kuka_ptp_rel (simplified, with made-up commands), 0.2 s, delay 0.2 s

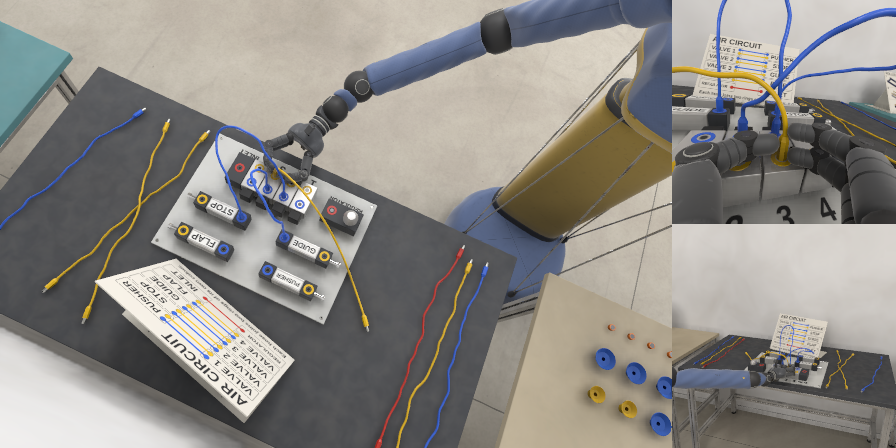R joints -18 30 31 79 -21 17 113, 633 -830 73, 99 -10 -11, -9 -99 9, 9, tips 0 -17 157, 15 13 161, -15 15 159. Torso joints 922. Base. Camera 1057 -478 1251, -32 -10 -94, -56 82 10

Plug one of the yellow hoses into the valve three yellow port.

GRIP(26.5)
SET_thumb({thumb_x 0.0, thumb_y 2.1, thumb_z 0.1})
SET_index({index_x 0.0, index_y -3.0, index_z 1.0})
